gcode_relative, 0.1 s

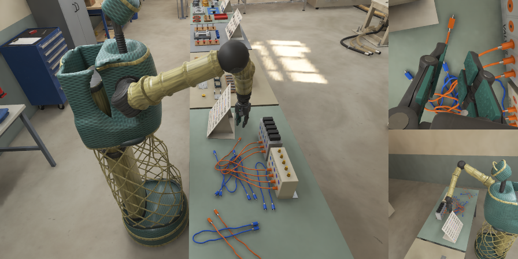R 671 -49 186, 4 6 -100, 79 -62 0, 28. Base. Camera 307 -1196 1141, 4 76 -65, 99 -10 -5

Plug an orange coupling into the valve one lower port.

G91 G1 X-1.0 Y3.1 Z-21.7
